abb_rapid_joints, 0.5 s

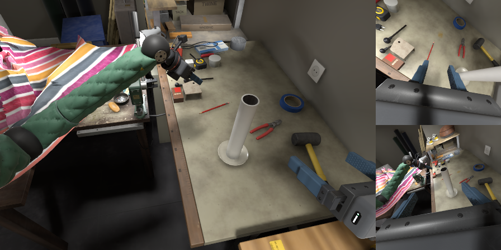R joints 70 68 -66 143 50 -40 -129, 613 -130 446, 63 68 -37, 69 -72 -13, 110. L joints 39 41 -27 100 -125 72 11, 904 307 247, 59 -35 -73, -37 -92 14, 48. Torso joints 745. Camera 318 -35 761, 55 34 -76, 55 -83 3
T_ROB_R: MoveAbsJ [69.9,68.1,-65.8,143.1,49.8,-40.4,-129.1], vmax, fine, tool0;
T_ROB_R: g_MoveTo 110.0;
T_ROB_L: MoveAbsJ [38.9,40.9,-26.7,100.4,-124.9,72.0,11.1], vmax, fine, tool0;
T_ROB_L: g_MoveTo 48.0;
Set_torso [744.9];

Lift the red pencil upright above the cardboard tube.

T_ROB_R: MoveAbsJ [69.9,68.2,-65.8,143.2,49.8,-40.4,-129.0], vmax, fine, tool0;
T_ROB_L: MoveAbsJ [45.9,32.5,-33.9,83.0,-128.3,69.9,0.3], vmax, fine, tool0;
T_ROB_L: g_MoveTo 33.0;
